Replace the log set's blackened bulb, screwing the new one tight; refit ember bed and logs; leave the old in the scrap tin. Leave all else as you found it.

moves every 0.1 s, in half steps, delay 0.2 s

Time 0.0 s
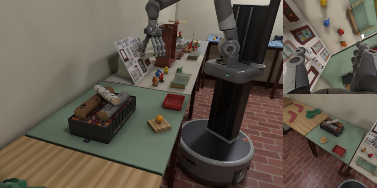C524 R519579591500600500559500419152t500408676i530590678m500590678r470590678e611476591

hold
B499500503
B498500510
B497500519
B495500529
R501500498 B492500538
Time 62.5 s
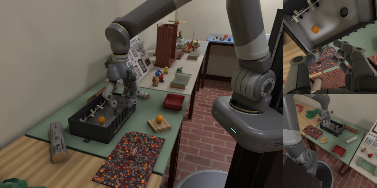C524 R483596440500600500582500557045t500466676i530519678m500534678r470519678e568480420

R477500562502584501500
R477500562502584501500
R480502561502584501500
R480512561501584503500
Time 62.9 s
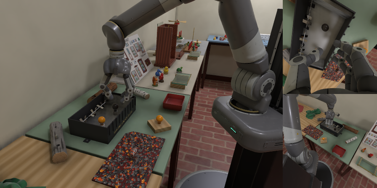C524 R478596454500600500600500495045t500466676i530519678m500534678r470519678e560485418

R480528554499576502500e447540487
R487550536500550500500e444550473
R494568517502522501500e451552465
R499564504e467540475
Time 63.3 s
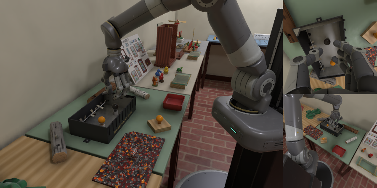C524 R473599467500600499577500437045t500466676i530519678m500534678r470519678e549492416

R500550500
R502536501
R503526499
R501514498
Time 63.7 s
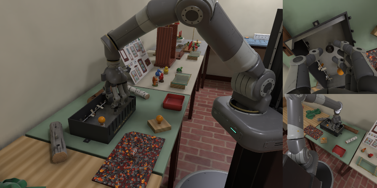C524 R472612470500600500570500429045t500466676i530519678m500534678r470519678e541501411

hold
R500500500
hold
hold
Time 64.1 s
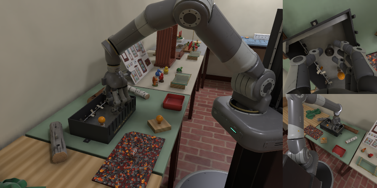C524 R472616469500600500571500429045t500466676i530519678m500534678r470519678e539503411

Rt500509500i500498500m500493502r500498500
Rm500484496
Rm500484496r500498500
Rm500484495
Rt500506500m500485494
Rt500509499m500485494
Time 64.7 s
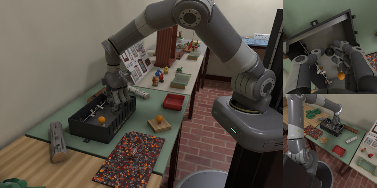C524 R472616469500600500571500429028t500472676i530517678m500524676r470517678e540503411

Rt500512498
Rt500514497
Rt500515496
Rt500516494
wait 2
R501500498498486499500
R501500498498466499500
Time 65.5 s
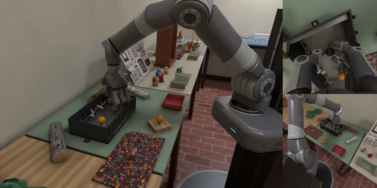C524 R472616470500600500571501429025t500475677i530517678m500523676r470517678e540503411

R503500499500440500500
R503500499500416500500
R503500499501402498500
R503500499501396498500
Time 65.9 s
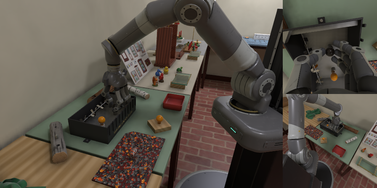C524 R472615470500600500590500457025t500475676i530517678m500523676r470517678e540501414

R503500499500394500500
R503500499498394499500
R503500499498394499500
R503500499500396500500
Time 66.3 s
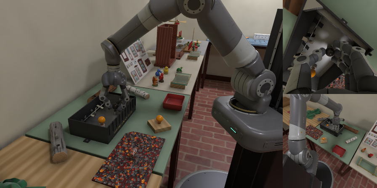C524 R472615470500600500594500534025t500475676i530517678m500523676r470517678e543496422

R502500501500396500500
R502500501501396498500
R502500501501394498500
R502500501498394499500
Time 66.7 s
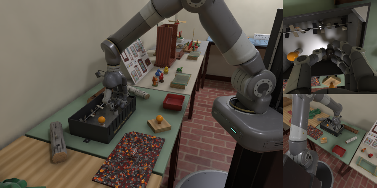C524 R472615469500600500542500591025t500475676i530517678m500524676r470517678e546493430

R501500503498396499500
R501500503500396500500
R501500503500396500500
R501500503500396500500
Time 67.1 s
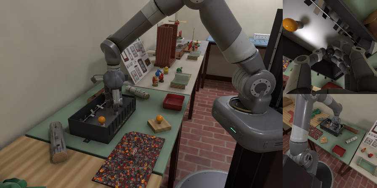C524 R472615469500600500464500593025t500476676i530517678m500524676r470517678e548491437

R501500503500396500500
R499500502500396500500
R499500502501396498500
R499500502501396498500
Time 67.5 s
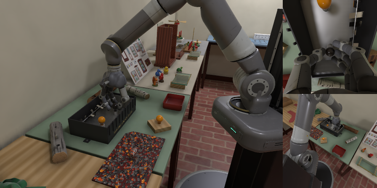C524 R472615469499600500408499538025t500476676i530517678m500524676r470517678e550490444

R499500502498396499500
R499500502498398499500
R497500501500398500500
R498500499500396500500
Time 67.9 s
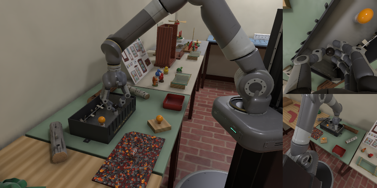C524 R473615469500600500408500460025t500476676i530517678m500524676r470517678e552490450

R498500499500396500500
R498500499500396500500
R498500499501396498500
R498500499501396498500e507506532
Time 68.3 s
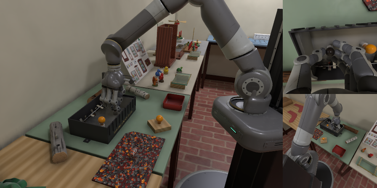C524 R472615470500600500464500407025t500476676i530517678m500524676r470517678e553491456

R500500500500396500500
R501500498500398500500
R501500498500400500500
R501500498500408500500
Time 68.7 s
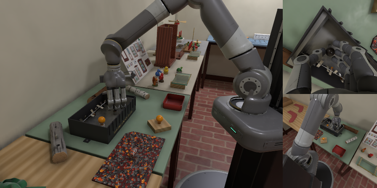C524 R472615470500600500542500409025t500476676i530517678m500524676r470517678e555492463

R501500498500432500500
R501500498500458500500
R501500498500480500500
R501500498500494500500
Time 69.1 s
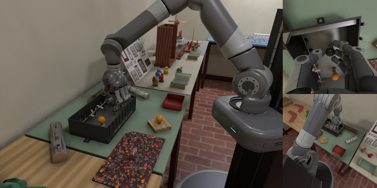C524 R472615470500600500586500450025t500476676i530517678m500524676r470517678e556493468

hold
hold
Rt500484499m500510500
Rt500485499m500509499
Rt500486498
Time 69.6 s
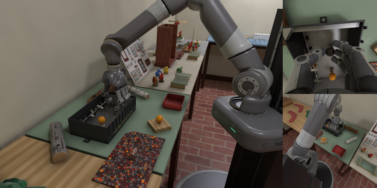C524 R472615470500600500589500455025t500475676i530517678m500524676r470517678e556494469

Rt500491499m500507501
Rt500499500m500502502
Rt500503501
Rm500498502
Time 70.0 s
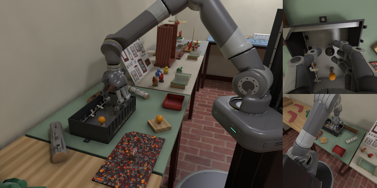C524 R472615469500600500589500455050t500461675i530517678m500534676r470517678e556494468

Rt500503501
hold
Rt500501500
Rt500501500
hold
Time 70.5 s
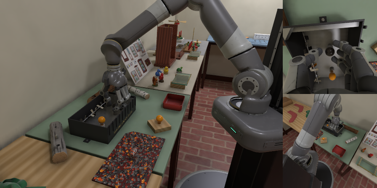C524 R472615469500600500589500454045t500464676i530517678m500533678r470517678e556494468

R500500500500502500500
R500500500500516500500
R500500500500534500500
R500500500500562500500
R502500501500586500500
R500500500500600500500
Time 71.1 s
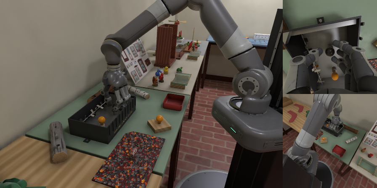C524 R472615469500600500582500443044t500465676i530517678m500533678r470517678e556493467

R500500500500604500500
R500498500500606500500
R500500500500606500500
R500500500502606501500
